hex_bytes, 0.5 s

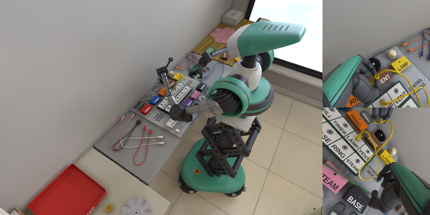R 271 1029 1213, 29 96 0, -86 26 44, 14, tips 17 27 106, 17 67 108, 6 44 74, -10 40 66, -21 39 59. L 67 1019 1196, 58 79 20, 62 -27 -74, 1, tips 18 -35 106, 18 -58 107, 7 -45 63, -10 -43 56, -22 -42 51. Base. Camera 1942, 0 75 67, 100 0 0

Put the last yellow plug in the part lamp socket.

45D7DEA9156265C8ECDB1800800800800800800800800800800800800800800800CC56389C89CF9857E7FF5800800800800800800800800800800800800800800800800800800
